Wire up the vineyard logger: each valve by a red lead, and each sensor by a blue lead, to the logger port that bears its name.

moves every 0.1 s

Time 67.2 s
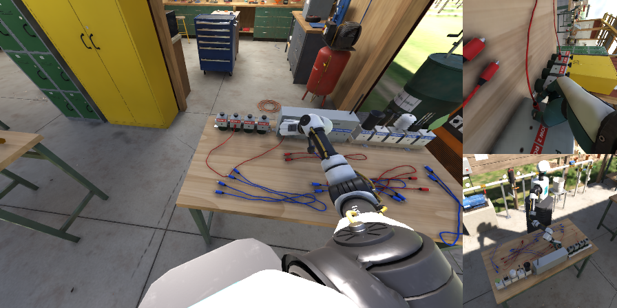C549 R572640415514569571401509511008t516531624i516565625m507544568r490540561l478540555e585601301 E478548

R499500488504501499500r500500502l500500502
R499500488504501500500m500499504r500500502
R499499492503500500500r500500502l500500502
Rr500500502
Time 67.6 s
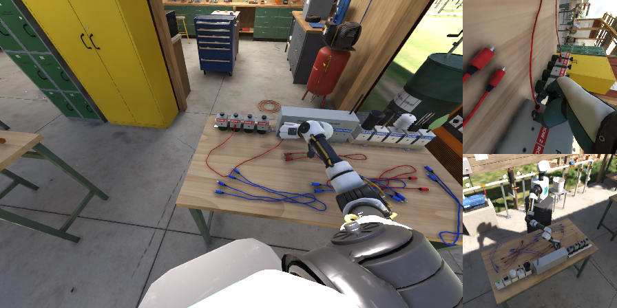C549 R572641412515566574401509512009t515530624i516565625m507542573r490540564l478540557e589602296 E478548

R499498499m500501501r500500502l501500502
hold
Rm499501501
Rl500500501
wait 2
R498497499
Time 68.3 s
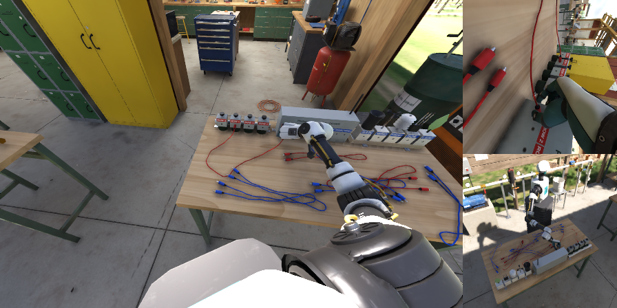C549 R572641412515565574401509512009t515530624i516565625m506543574r490540566l479539559e589602295 E478548

hold
hold
hold
R499499500
R499500500t500503500i500496500
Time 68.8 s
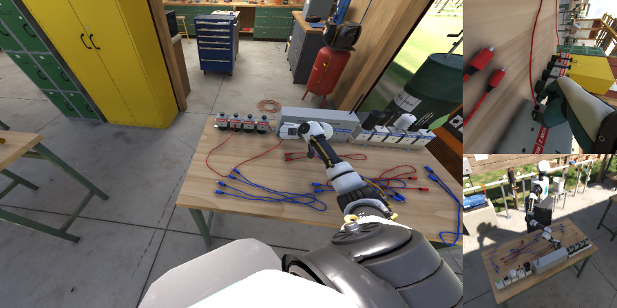C549 R571641412515565574401509512009t515530624i516565625m506543574r490540566l479539559e589602296 E478548

R498500500
Ri500495500
Rt499503500i500495500
Ri500495500
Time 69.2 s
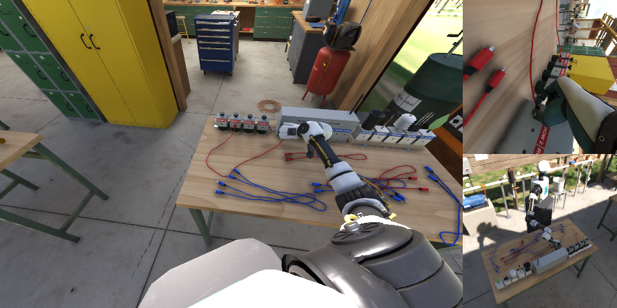C549 R571641412515565574401509512003t515533624i516559626m506543574r490540566l479539559e589602296 E478548

Rt500503501i501495500
Rt500503501i500495500
Rt500504500i500494500
Ri500500499
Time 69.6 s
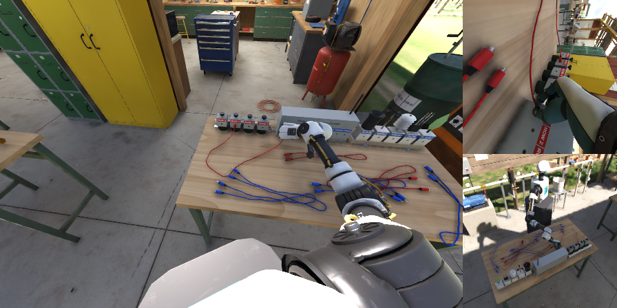C549 R571641412515565574401509512000t515536625i516555626m506543574r490540566l479539559e589602296 E478548

Rt500506498i501494498
Rt501510497i502490496m501500497r500500497l500500498
Rt502513495i503485494l501500497
Rt501513495m500500497r500500497
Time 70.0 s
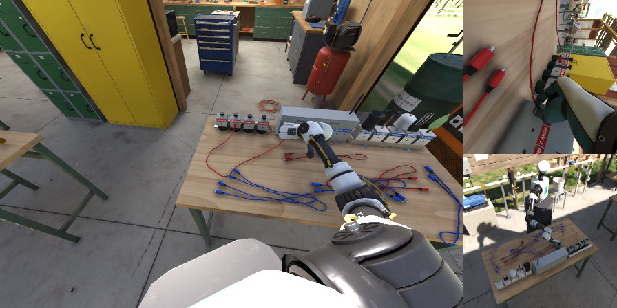C549 R571641412515565574401509512000t515537624i517554626m506543572r490540564l479539558e589602296 E478548

R500497500m500500497r500500497l501501498
R501496501m500500497r500500497l500500498
R501495503t501513496i501486495m500500497r500500497l500500498
R501496505m500500497r500500497l500500498
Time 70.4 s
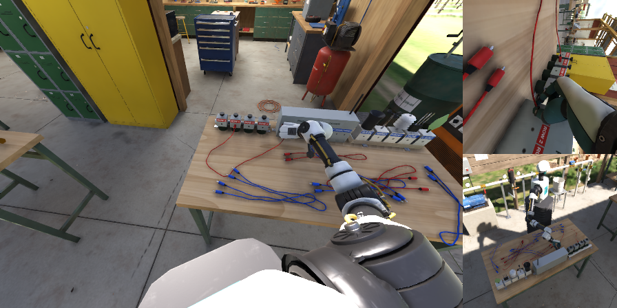C549 R571641413515565574401509512000t515537624i517554626m506544568r490540561l479540555e588602297 E478548

R501496508
R502497511m500500497r500501497l500501498
R503497513
R503497514
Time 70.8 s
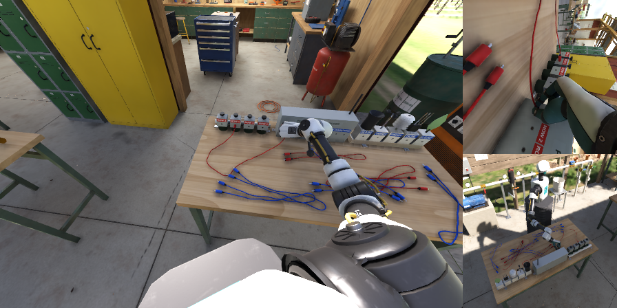C549 R572641415514566574401509512000t516536625i516553625m506544565r490541557l479541552e587602300 E478548

Rm500501498r499501499l500501499
hold
hold
R504497512r500502499l500500499
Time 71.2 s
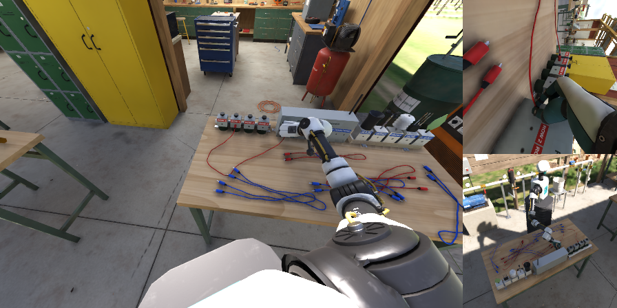C548 R572641416514566574401508511000t517536625i516553626m506545563r490541557l478542552e586602301 E478548

R504497514
hold
hold
hold
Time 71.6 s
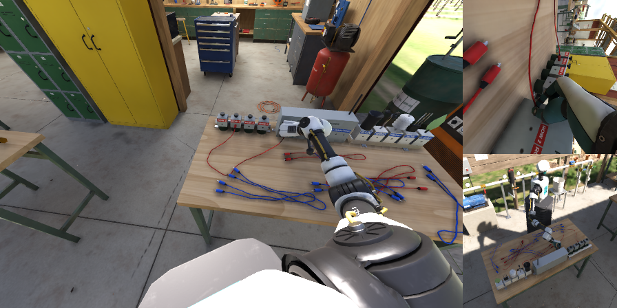C548 R572640417514567573401508511000t518536625i516553626m506545563r490543556l478542551e585601303 E478548

R503498505
R500498498
R499499497t498509497i501493497m500500502r500499502l500499501
R499498498t499500499i500502499m500497504r500499504l501498506
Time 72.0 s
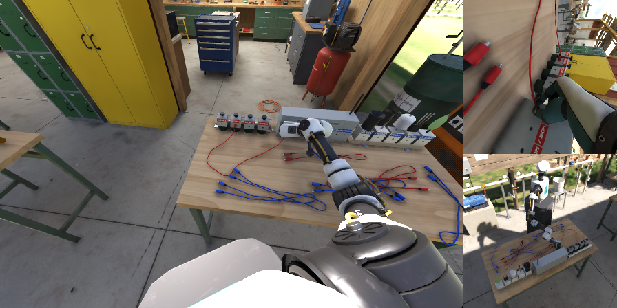C549 R572641414515566574401509512000t516537624i516554626m506545563r490543556l478541551e587602298 E478548

Rt499494500i499509500m500499509r500497507l501498505
R498497499t499493500i499510500m500500508r500498508
Rt499493501i499509500m500501506r500499505l500500502
Ri499504500r500500502
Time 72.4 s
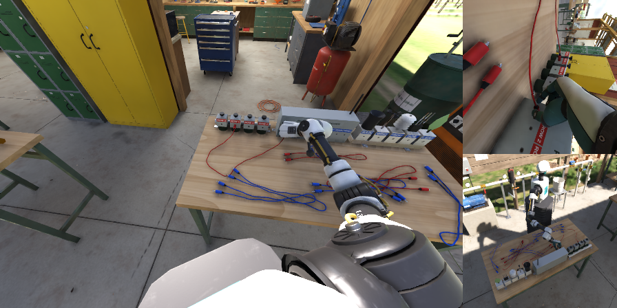C549 R571640414515565574401509512008t515531624i515563625m506544573r490540565l478539556e588602297 E478548

Rt500499500i500501500r500500501l500500502
R499497498i500499500m500500501r500500501
R498491493l500500502
R497482487
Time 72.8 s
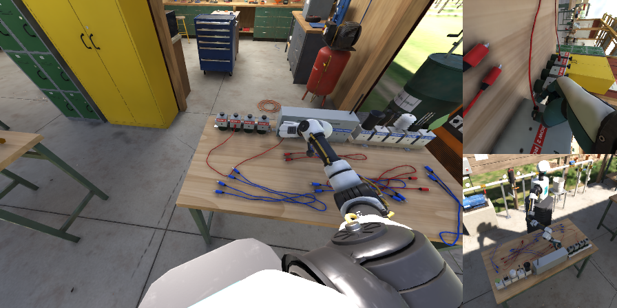C549 R571640413515565574401509512009t515530624i515564625m507544574r490540566l478539558e588602297 E478548

R497471486l501500501
R498466489
R498474494
hold
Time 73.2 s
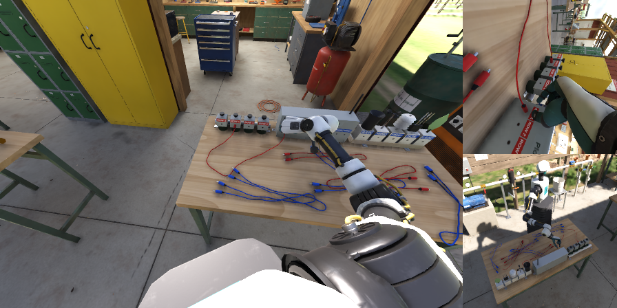C549 R570629409515565574401509512009t515530624i515564625m507544574r490540566l479539559e596597294 E478548

hold
R499498500
hold
hold
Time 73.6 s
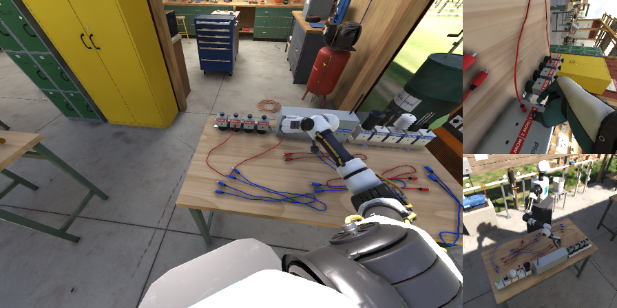C549 R570629409515565574401509512009t515530624i515564625m507544574r490540566l479539559e596596293 E478548

B500500499
B503498489
B508496472
B513493454
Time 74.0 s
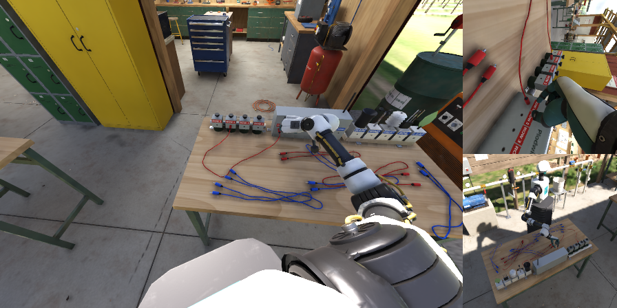C549 R570629410515565574401509512009t515530624i515564625m507544574r490540566l479539559e595596295 E478548

B516491442
B518490437
B517490441
B513492451
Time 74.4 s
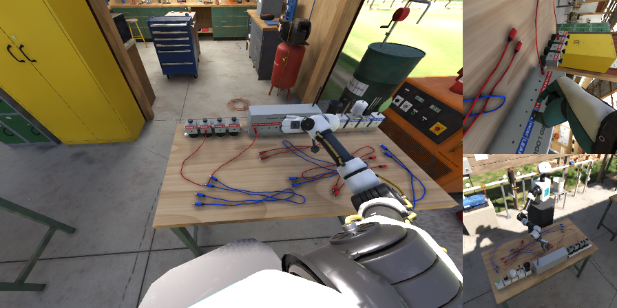C549 R570629409515565574401509512009t515530624i515564625m507544574r490540566l479539559e595596294 E478548

B508495470
hold
hold
hold
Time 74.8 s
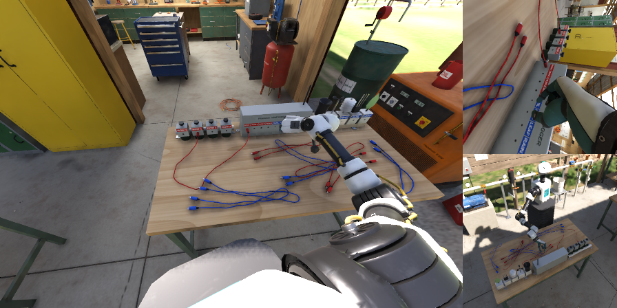C549 R570629409515565574401509512009t515530624i515564625m507544574r490540566l479539559e596596293 E478548

hold
hold
R495500496496503501500
R490500492492506502500
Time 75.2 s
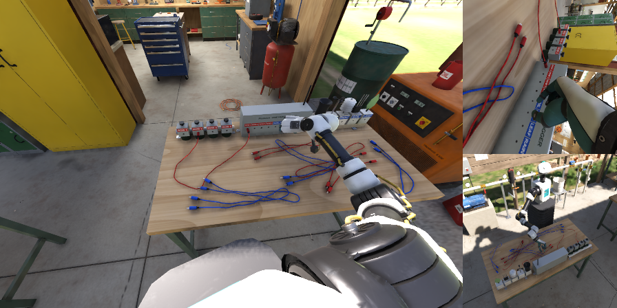C549 R569629408516567572401508514009t515530624i515564625m507544574r490540566l479539559e596597293 E478548

R484501488486510503500
R482501486481514505500
R481502486477517507500
R482501487475519509500
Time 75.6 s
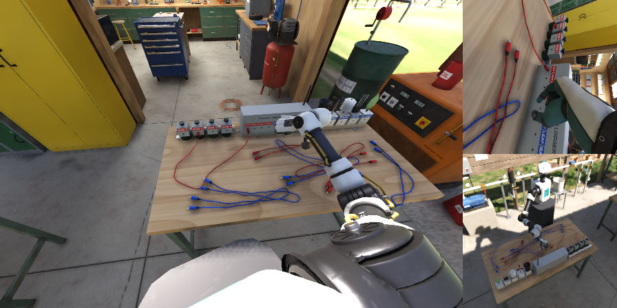C549 R563631403522584549405507530009t515530624i515564625m507544574r490540566l479539559e590601296 E478548

R484502489474519511500
R486502490475519513500
R487502491476520514500
R488501490477520516500
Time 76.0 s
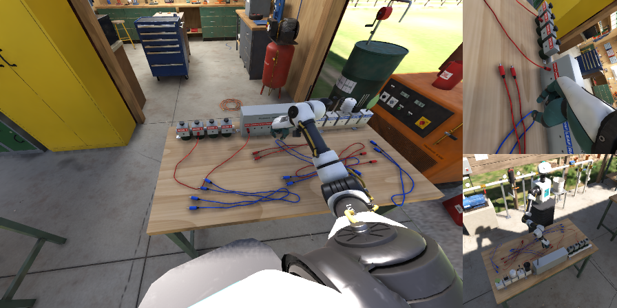C549 R558633398514598513415505552009t515530624i515564625m507544574r490540566l479539559e581602303 E478548

R489501491478520517500
R492501491479520519500
R492502491480520520500
R493503491481520522500
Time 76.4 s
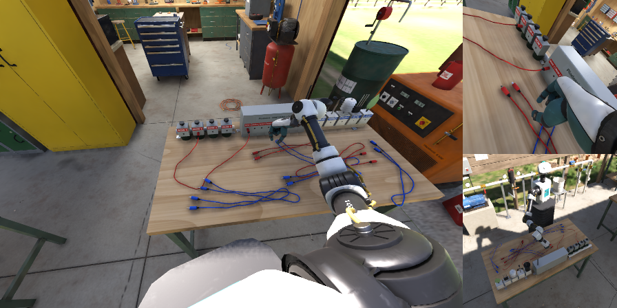C549 R554635393489598485430503571009t515530624i515564625m507544574r490540566l479539559e579600306 E478548

R493505491483520523500
R494507491485520524500
R494509490487519523500
R493510490489517522500
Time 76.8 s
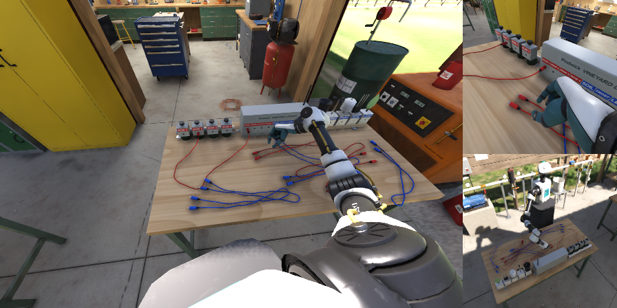C549 R550638390455585473450501586009t515530624i515564625m507544574r490540566l479539559e584599303 E478548

R491514491492513517500
R490516493496508511500
R493511495
R496504497500501501500
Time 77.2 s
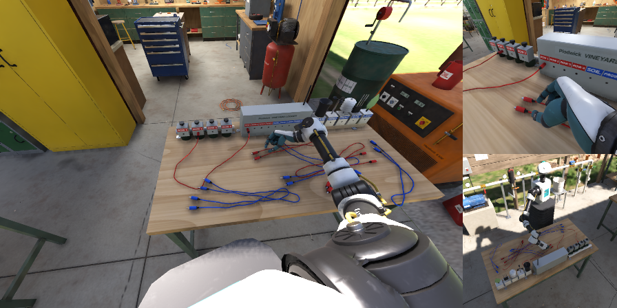C549 R547643388441577473458500591009t515530624i515564625m507544574r490540566l479539559e586601299 E478548

hold
hold
R490505493500501500500
R480512488
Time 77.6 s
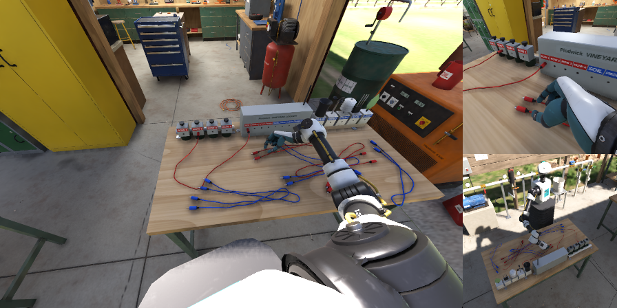C549 R545644387441577474459500591009t515530624i515564625m507544574r490540566l479539559e586602298 E478548

R472517484500502500500
R474515485
R481515489
R490514494
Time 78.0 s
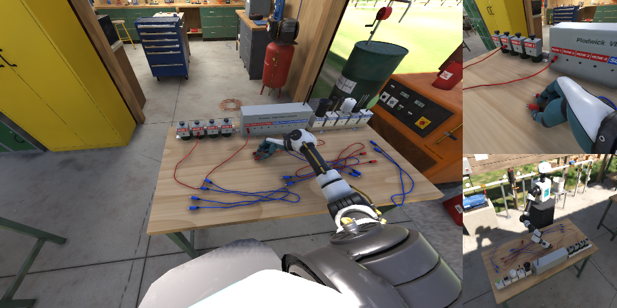C549 R537651382441577475460500592009t515530624i515564625m507544574r490540566l479539559e585608293 E478548

R496511498
R499507499t500505500i500495500
hold
R499501499t499505500i500495500
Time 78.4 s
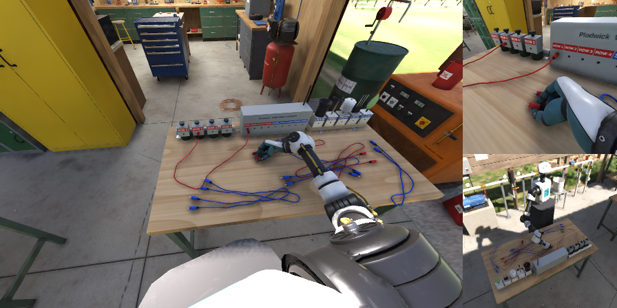C549 R536653382441577475460500592004t516533625i515560626m507544574r490540566l479539559e583609293 E478548

Rt499505500i501494500
Rt499505500i501498500
Rt499506498i501494498m500500499
Rt500512495i502488495m500500497r500500497l500500498
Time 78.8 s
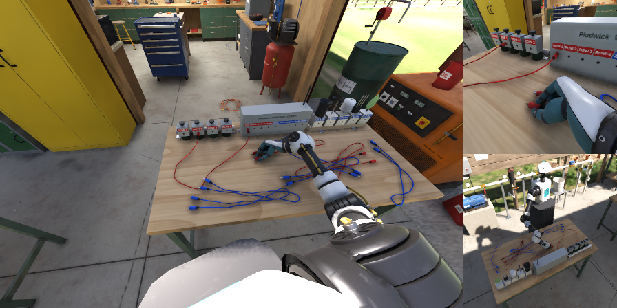C549 R536653382441577475460500592002t517534625i516559626m507544574r490540566l479539559e583609293 E478548

Rt500517493i503483493
Rm500500497r500500497l501500497
Ri502485494m500500497r500500497
Rm500500497r500500497l501501498
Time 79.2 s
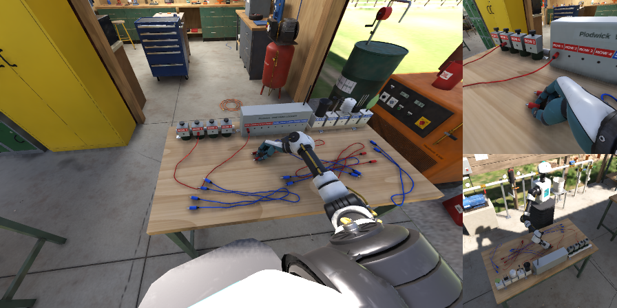C549 R536654382441577475460500592001t517535624i517557625m507544570r490540562l479539556e583609293 E478548

R499499499m500500497r500500497l500500498
R499497499
R500494499m500500497r500500497l500500498
R500488499t500514496i502488496m500500497l500501498
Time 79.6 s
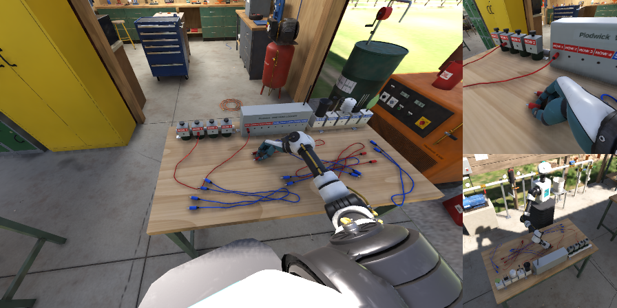C549 R536653382441577475461500592001t516535624i516557625m507544567r490540559l479540553e583609293 E478548

R501477500t500509498i501492498m500500497r500501497l500501498
R503465502500501500500t500508498i501494498m500500497
R508453505500505500500t501507498m500501498r499501499l500501499
R511445508500510500500r499502500
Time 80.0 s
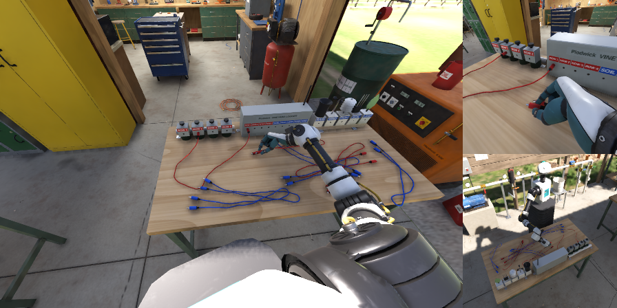C549 R538639384440577477464500593002t516535624i516558625m507545563r490541557l478541552e588605293 E478548

R513441509499515500500
R511442510499518500500
R507449508499520500500
R502455507499522500500
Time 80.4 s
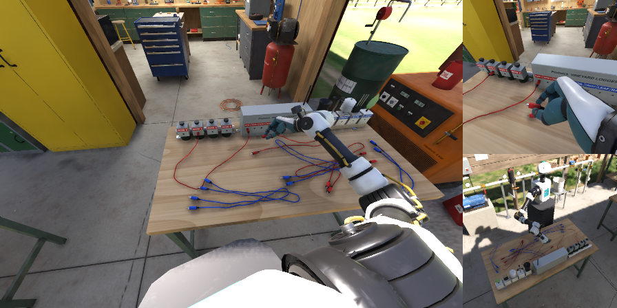C549 R542619388437577491487501599002t516535624i516558625m507545563r490542557l478541552e599594292 E478548

R496465505498524500500
R490474503498525500500
R484484501499527501500t501508497i501492497
R480491500499528501500t501510497i501490497r500500499
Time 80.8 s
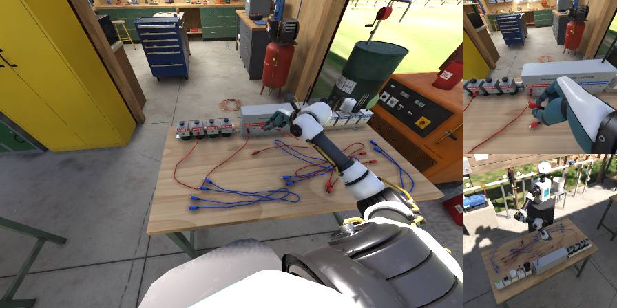C549 R538610390437577511521503598002t516535624i516558625m507545563r490542557l478541552e598596290 E478548

R477500498499528501500t501512496i502489496
R475507497499528501500t501513496i502487496r500501499
R472514495499527501500t502515495i503485495
R470519494499526501500t502516494i503484494m500500499
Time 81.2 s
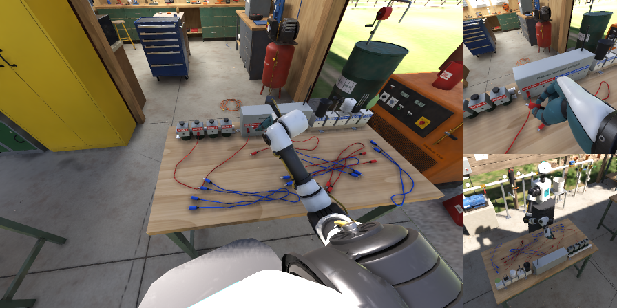C549 R530613390443576532554505584001t516535624i516558626m507545563r490543556l478541551e572617289 E478548

R470523493498526500500
R471527494498526500500l500500499
R473532495498527500500
R476535498499528501500
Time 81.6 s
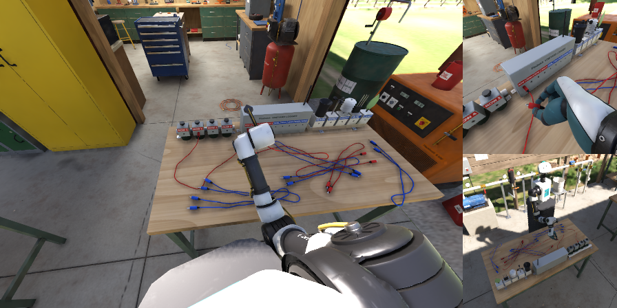C549 R521624389457576548579507560001t516536624i517558626m507545562r490543556l478541551e539627283 E478548

R486536505499530501500t502514496i501486495
R498533513500530501500t502512496i501487495
R515527525500528500500t502507498i501493497
R527522534500525501500i501493498m500500501l500500501
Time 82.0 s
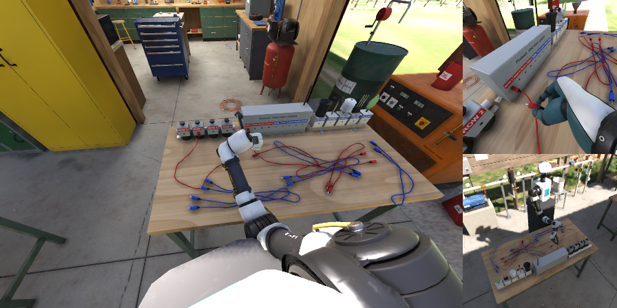C549 R523637396477576561596508526002t517535624i516558625m507545562r490543556l478541551e526625284 E478548

R533513542500518500500t501508498
R531508542500511500500t501510497i502490497
R524503536t501511497i502488496
R516501528t501513496i502487495l501500500
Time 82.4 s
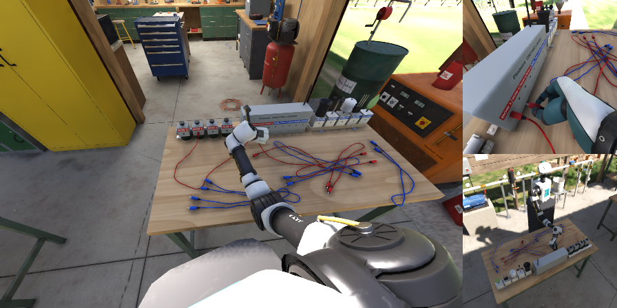C549 R534640411485576563599508513001t517535624i516558626m507545563r490543556l478541551e529618298 E478548

R507498515t501514495i502485494m500500499
R501498505t501516495i503484494
Rt501511496i502489496
Rt500507498i501493498
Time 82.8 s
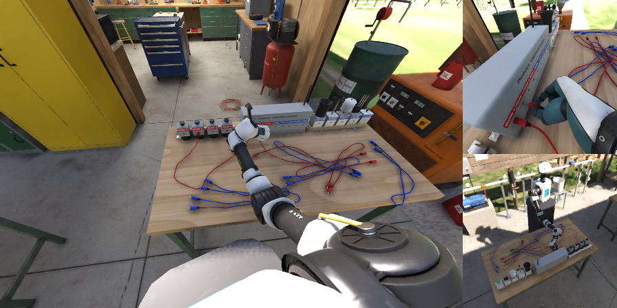C549 R535640414485576563599508513001t517535624i516558625m507545562r490543556l478542551e530615302 E478548

Rm500500501
R500498500
R499497502498500500500r500499500
R499496503497500500500
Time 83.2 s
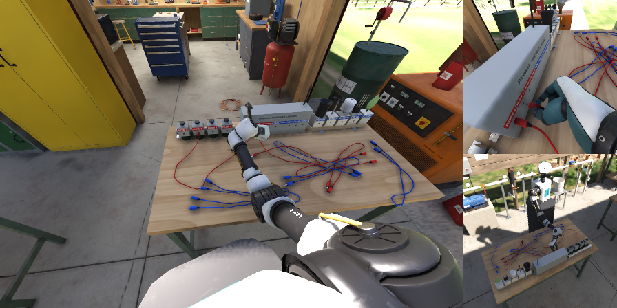C549 R535640415485577562599509513002t517535624i516558626m507545563r490543556l478541551e530615303 E478548

R498496504
R499498503
R499498504
R499498503
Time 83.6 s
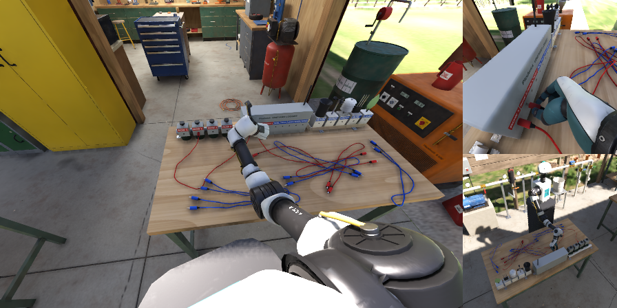C549 R534640417485578561599509513002t516535624i516558626m507545563r490542556l478541551e529613305 E478548

hold
Rt502508498i501491497
Rt503510497i502489496
Rt503511497i502488496r500501500
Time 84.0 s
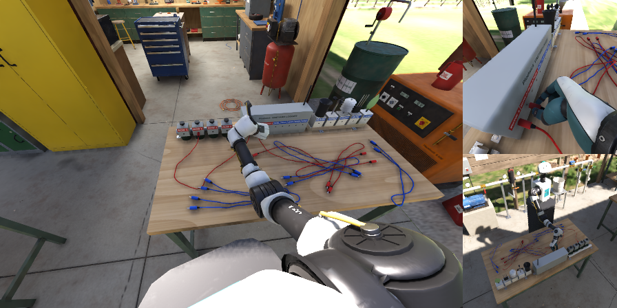C549 R534640417485578561599509513001t516535624i516558625m507545563r490542556l478541551e529612306 E478548

Rt502514495i502486495
R498497501t503516494i503485494
R498496501i503484494m500500499r500500499
Rt503515495
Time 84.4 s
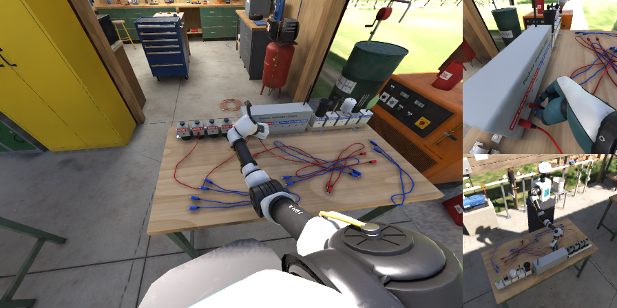C549 R534640417485578561599509513000t516536624i516558625m507545563r490543556l478541551e529612306 E478548

hold
hold
R497497502
R496497504
hold
